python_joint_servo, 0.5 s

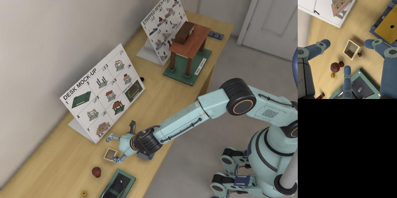R joints -41 41 75 -58 33 -97, 598 412 87, 65 6 -75, -76 3 -65, 81, tips 0 -48 147, 42 24 147, -42 24 147. Torso joints 226. Base. Camera 227 810 1167, 27 -53 -80, -88 -47 1
arm.servo_j([-0.719, 0.718, 1.316, -1.017, 0.573, -1.686])
arm.gripper.move(0.081)
arm.move_thumb(0.000, -0.048, 0.147)
arm.move_index(0.042, 0.024, 0.147)
arm.move_middle(-0.042, 0.024, 0.147)
torso.move(0.226)
base.move(0.000, 0.000, 0.000)

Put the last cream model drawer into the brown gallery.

arm.servo_j([-0.740, 0.744, 1.306, -1.059, 0.568, -1.755])
arm.move_thumb(0.000, -0.048, 0.146)
arm.move_index(0.041, 0.024, 0.147)
arm.move_middle(-0.042, 0.024, 0.146)
